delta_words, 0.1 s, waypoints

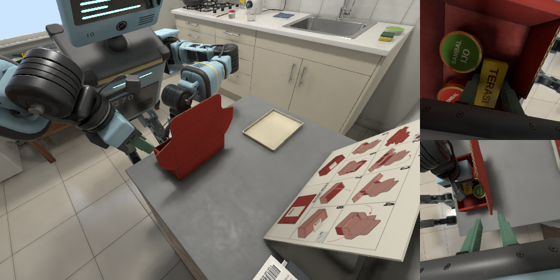R -170 303 307, 29 90 32, 69 3 -72, 30. L -115 506 493, 0 100 0, -69 0 72, 39. Base. Camera 532, -4 70 72, 100 5 0

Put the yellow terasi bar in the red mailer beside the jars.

R down 1 L down 9 tipaway 0 close 11 B500500500
